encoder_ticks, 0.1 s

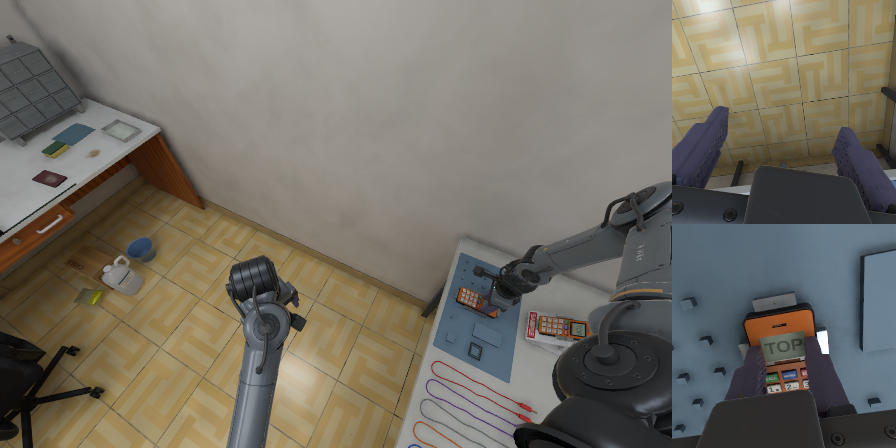R joints 26 85 -107 82 -9 3 -109, 109 -631 829, 0 0 -100, -34 94 0, 36. L joints 28 -13 -46 84 28 -115 20, 456 -81 1074, 0 0 -100, 0 -100 0, 94. Torso joints 608. Base. Camera 213 -49 1731, 43 -39 -82, -68 -74 0
2346,3013,836,2982,1940,2086,808,36,2362,1905,1530,3008,2361,739,2281,94,608,0,0,2048

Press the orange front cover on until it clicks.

2341,2998,834,2969,1947,2085,813,36,2362,1907,1530,3011,2361,738,2281,94,607,0,0,2048
